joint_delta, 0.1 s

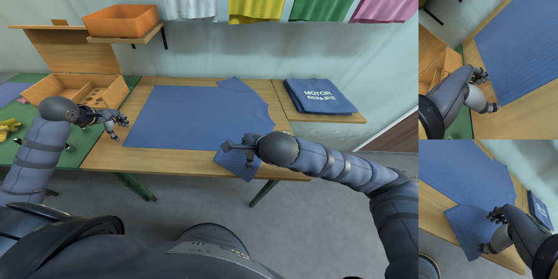R joints 62 32 -70 136 37 -105 77, 415 -62 863, 0 0 -100, 99 14 0, 68, tips 15 5 124, 21 89 125, 4 89 125, -12 89 122, -28 91 109. L joints -8 53 28 123 52 -87 18, 430 451 863, 0 0 -100, -99 -14 0, 64, tips 15 -8 125, 21 -86 126, 4 -87 125, -12 -89 122, -27 -89 109. Torso joints 590. Base. Head 12 52. Camera 124 15 1295, 61 12 -78, 20 -98 0

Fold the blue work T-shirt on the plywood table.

R498501498501497501501492t500504500i500497500m500497500r500497500l500498501 L497498502501499501499492t500490499i500505500m500503500r500504500l499502500
